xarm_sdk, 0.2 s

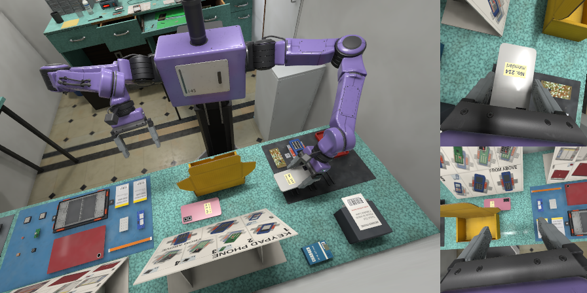R 419 -217 306, 48 13 -87, 26 -97 0, 94. L 484 312 107, 11 -45 -88, -98 -21 -1, 75. Base. Camera 806 66 821, -57 -4 -82, 7 99 -10
right.set_servo_cartesian([419.1, -216.8, 305.7, 179.8, -30.0, 15.1])
right.set_gripper_position(850)
left.set_servo_cartesian([484.4, 311.6, 106.5, -179.3, -27.8, -78.2])
left.set_gripper_position(681)
base.move(0.0, 0.0, 0.0)

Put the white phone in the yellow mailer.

right.set_servo_cartesian([418.7, -217.0, 305.9, 179.7, -30.0, 15.1])
left.set_servo_cartesian([417.8, 280.7, 117.9, -179.5, -28.2, -79.0])
left.set_gripper_position(591)
